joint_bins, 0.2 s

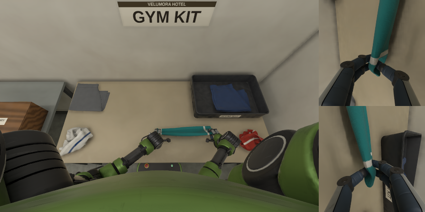R joints 44 -20 95 4 -76 -48, 344 -364 86, 67 7 -74, 74 0 68, 0, tips 0 -7 145, 12 6 147, -12 6 147. L joints -50 -16 92 0 -72 48, 345 7 86, 68 -7 -73, -73 0 -68, 0, tips 0 10 144, 12 -3 146, -12 -5 147. Torso joints 844. Base. Head 0 64. Camera 93 -1 1028, 44 0 -90, 0 -100 0

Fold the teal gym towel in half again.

135 126 123 126 133 121 1 128 128 128 128 128 128 128 128 128 123 127 123 131 133 133 0 128 128 128 128 128 128 128 128 128 128 128 128 128 128 128
